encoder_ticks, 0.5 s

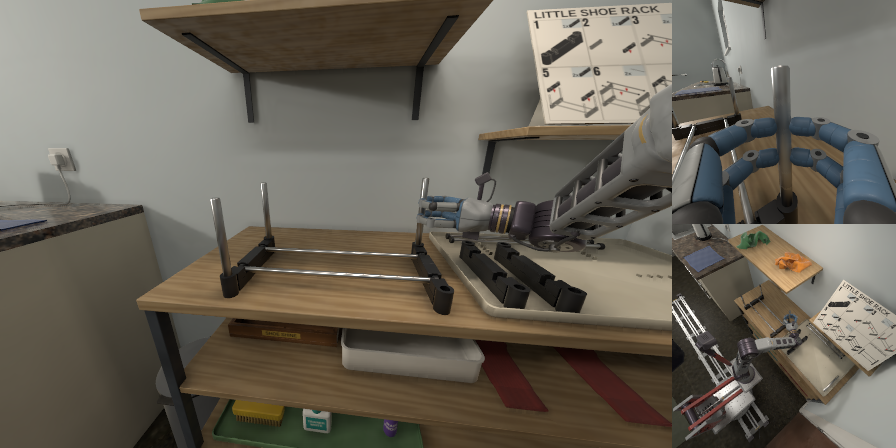R joints 19 16 110 96 80 -35, 890 62 137, 50 86 -1, 86 -50 -2, 10, tips 18 -13 130, 18 13 130, -18 13 130, -18 -13 130. Torso joints 95. Base. Head 7 18. Camera 327 201 271, 94 11 -31, 12 -99 0
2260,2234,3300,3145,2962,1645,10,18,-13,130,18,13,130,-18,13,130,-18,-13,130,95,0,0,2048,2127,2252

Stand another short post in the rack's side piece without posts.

2260,2244,3311,3149,2965,1624,0,18,-9,127,18,3,125,-18,3,125,-18,-3,125,95,0,0,2048,2125,2252
